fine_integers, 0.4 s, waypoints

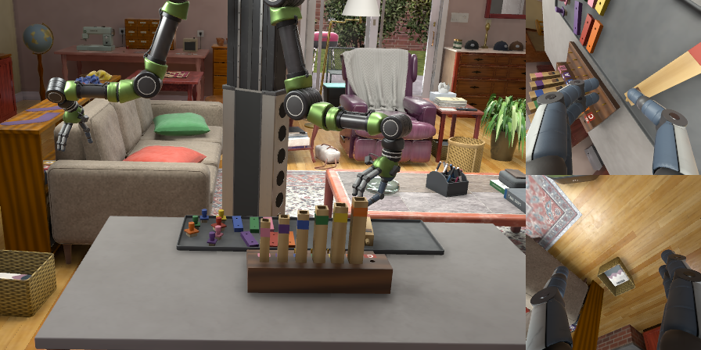R 275 -598 115, 0 0 -100, 100 0 0, 126, tips 0 -75 146, 12 74 147, -12 74 147. L 229 610 134, 60 -32 -73, -67 29 -68, 39, tips 0 29 145, 12 -28 146, -12 -27 146. Base. Camera 1790 1198 722, -81 -49 -31, -53 85 3
27453,-59847,11473,-22203,-22204,21,12610,0,-7484,14560,1152,7361,14675,-1151,7361,14675,22916,61021,13414,-14188,22105,-8994,3945,0,2877,14543,1152,-2813,14626,-1152,-2741,14635,0,0,0

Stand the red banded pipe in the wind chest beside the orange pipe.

27446,-59879,11445,-22206,-22205,2,12610,0,-7483,14560,1151,7360,14675,-1152,7360,14675,14885,58492,9477,-8872,27661,-2091,3948,0,2880,14539,1151,-2829,14624,-1151,-2701,14626,3,-5,-2
